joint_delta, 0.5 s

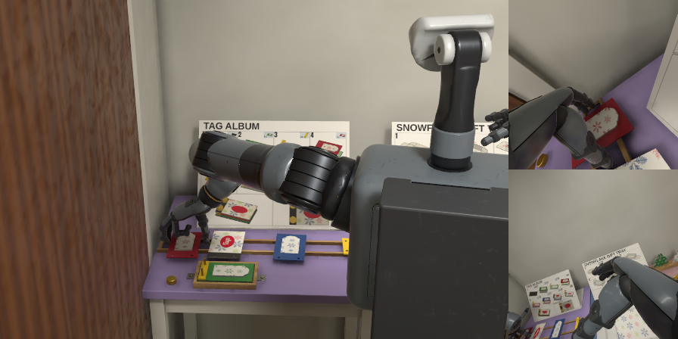R joints 17 45 8 127 -111 69 -112, 490 -92 1213, 12 86 -50, 99 -15 -1, 96, tips 17 -13 122, 29 106 123, 6 107 125, -18 107 121. L joints 56 66 -85 43 -115 67 -74, 539 626 828, 0 6 -100, 23 -97 -5, 86, tips 16 5 124, 28 -98 125, 6 -99 125, -13 -40 66. Torso joints 701. Base. Camera -1015 39 1787, 88 23 -42, 25 -97 -1

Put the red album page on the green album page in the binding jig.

L489495510475516480470501t500500500i500500500m500501500r500500500
